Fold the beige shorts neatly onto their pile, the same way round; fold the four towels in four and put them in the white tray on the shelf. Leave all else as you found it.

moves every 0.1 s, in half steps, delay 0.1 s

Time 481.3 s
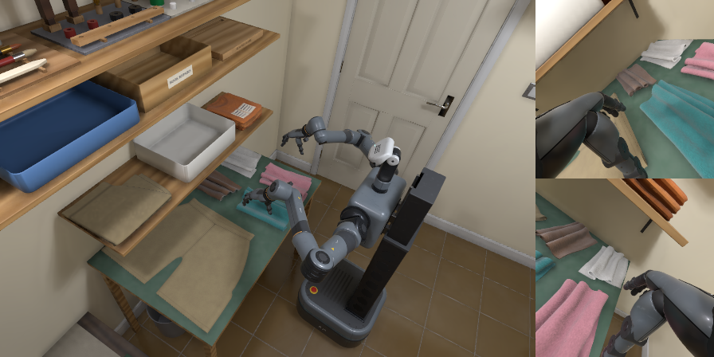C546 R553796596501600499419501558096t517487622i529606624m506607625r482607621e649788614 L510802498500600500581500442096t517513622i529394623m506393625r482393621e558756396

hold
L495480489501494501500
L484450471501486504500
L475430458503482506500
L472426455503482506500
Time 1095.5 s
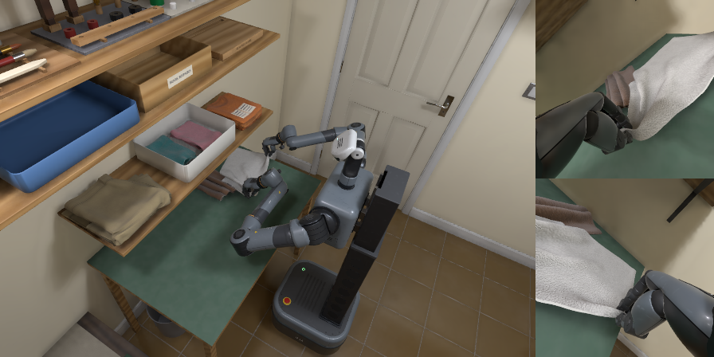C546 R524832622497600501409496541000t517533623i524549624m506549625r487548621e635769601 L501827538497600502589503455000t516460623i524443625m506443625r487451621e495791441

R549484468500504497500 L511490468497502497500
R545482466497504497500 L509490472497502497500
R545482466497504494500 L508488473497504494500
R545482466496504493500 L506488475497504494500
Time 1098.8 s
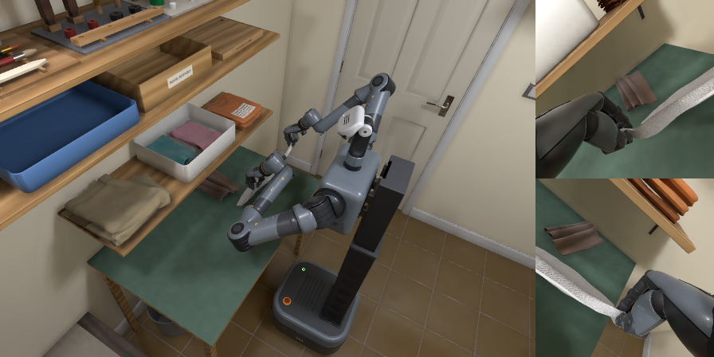C546 R551792602507600496413508549000t516533623i524549624m506549625r487548621e640687581 L506792523506600497587493451000t517460623i524443625m506443625r487451621e494762428

R501460499e501462501 L499460499e500458497
R500460500e500460500 L499460499e500460497
R500460500e500460500 L500460500e500460500
R500460500e500460500 L501460499e500460500
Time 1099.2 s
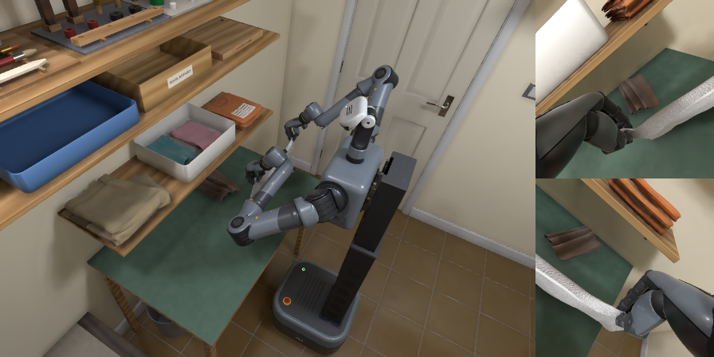C546 R551783602507600496413508549000t516533623i524549624m506549625r487548621e640679581 L505783523506600497587493451000t517460623i524443625m506443625r487451621e494753428

R500460500e500460500 L501460499e500460500
R500464500e501464504 L500464500e501462499
R500474500e502474511 L500474500e503464497
R500486500e503486509 L500486500e503478497
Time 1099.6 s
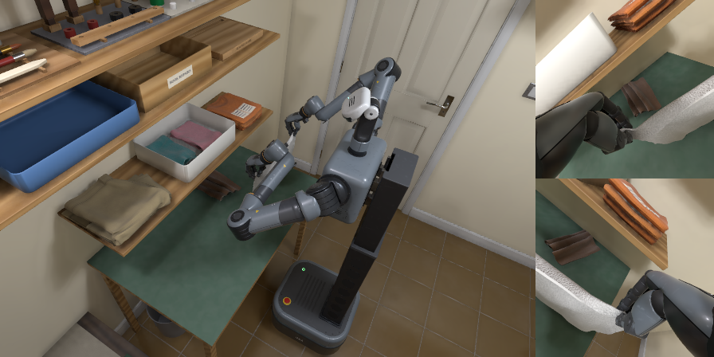C546 R551775602507600496413508549000t516533623i524549624m506549625r487548621e640670582 L505775523506600497587493451000t517460623i524443625m506443625r487451621e494744428

hold
hold
hold
hold
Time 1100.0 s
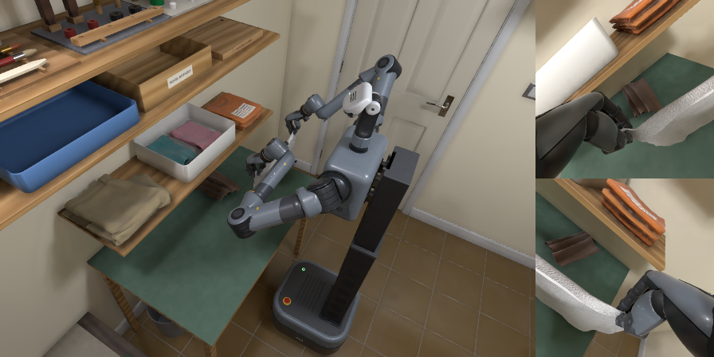C546 R551774602507600496413508549000t516533623i524549624m506549625r487548621e640669583 L505773523506600497587493451000t517460623i524443625m506443625r487451621e495742427

hold
hold
hold
hold
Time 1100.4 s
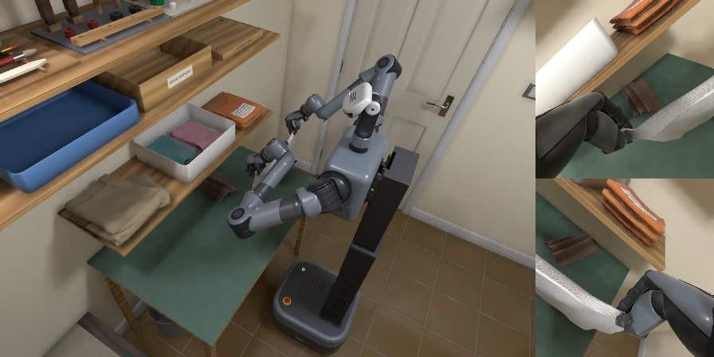C546 R551773602507600496413508549000t516533623i524549624m506549625r487548621e640669583 L505773523506600497587493451000t517460623i524443625m506443625r487451621e495742427

hold
hold
hold
hold
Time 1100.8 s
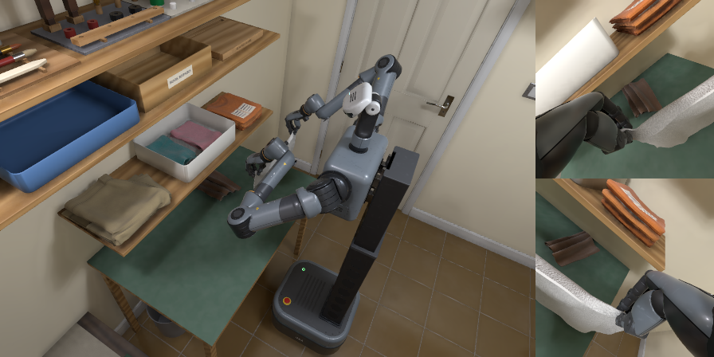C546 R551773602507600496413508549000t516533623i524549624m506549625r487548621e640669583 L505773523506600497587493451000t517460623i524443625m506443625r487451621e495742427

hold
hold
hold
hold
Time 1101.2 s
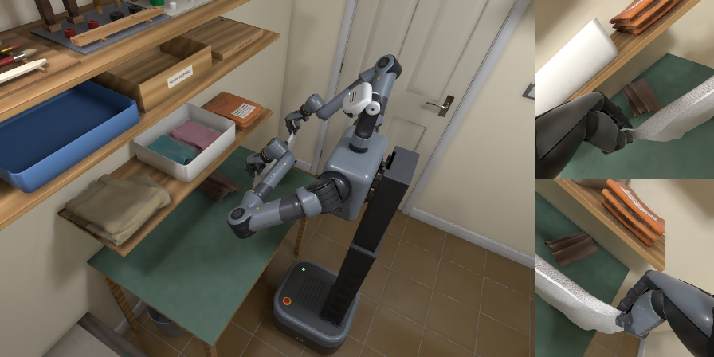C546 R551773602507600496413508549000t516533623i524549624m506549625r487548621e640669583 L505773523506600497587493451000t517460623i524443625m506443625r487451621e495742427

hold
hold
hold
hold
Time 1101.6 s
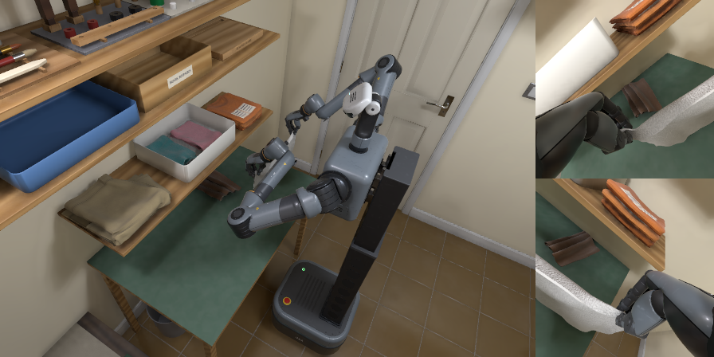C546 R551773602507600496413508549000t516533623i524549624m506549625r487548621e640669583 L505773523506600497587493451000t517460623i524443625m506443625r487451621e495742427

hold
hold
hold
hold
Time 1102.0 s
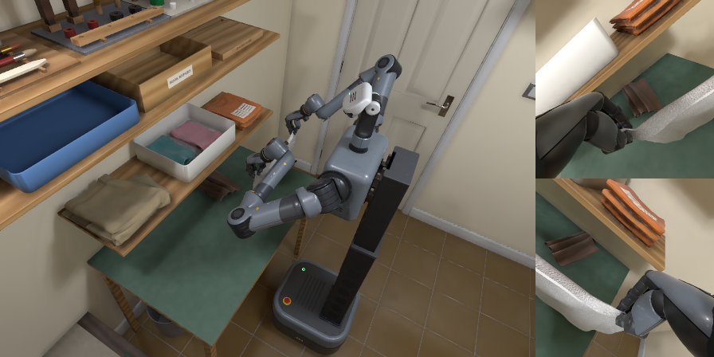C546 R551773602507600496413508549000t516533623i524549624m506549625r487548621e640669583 L505773523506600497587493451000t517460623i524443625m506443625r487451621e495742427

hold
hold
hold
hold
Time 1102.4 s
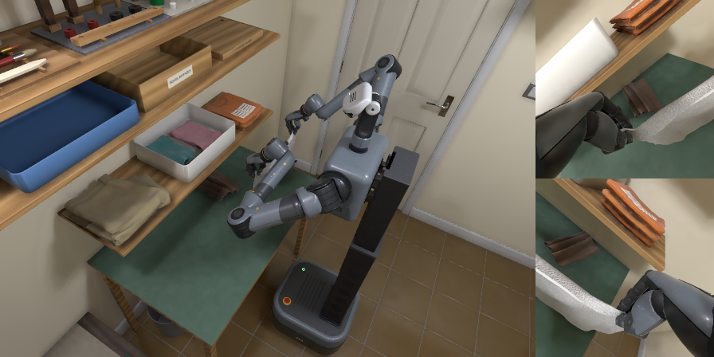C546 R551773602507600496413508549000t516533623i524549624m506549625r487548621e640669583 L505773523506600497587493451000t517460623i524443625m506443625r487451621e495742427

hold
hold
hold
hold
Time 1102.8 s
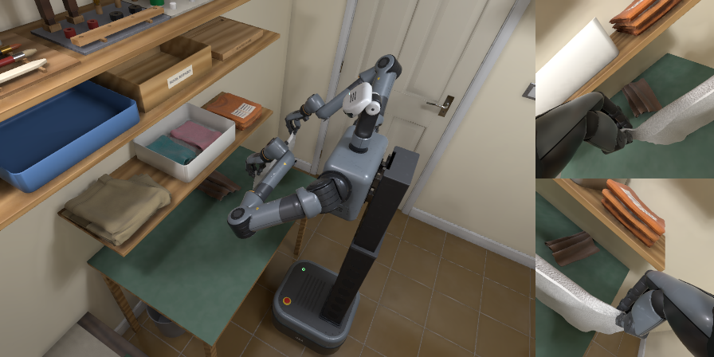C546 R551773602507600496413508549000t516533623i524549624m506549625r487548621e640669583 L505773523506600497587493451000t517460623i524443625m506443625r487451621e495742427

hold
hold
hold
hold
